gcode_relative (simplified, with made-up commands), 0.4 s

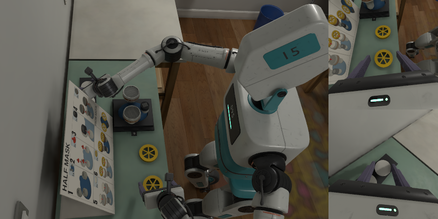R 705 -281 886, 45 -56 -70, -71 -70 10, 62. L 382 166 896, 16 -61 -78, -97 -26 0, 98. Camera 480 571 1975, -10 -57 -82, -99 -1 13

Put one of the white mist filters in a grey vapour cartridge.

T1 G91 G1 X-35.5 Y12.3 Z51.8 A3.3 B3.1 C10.9 S60.1
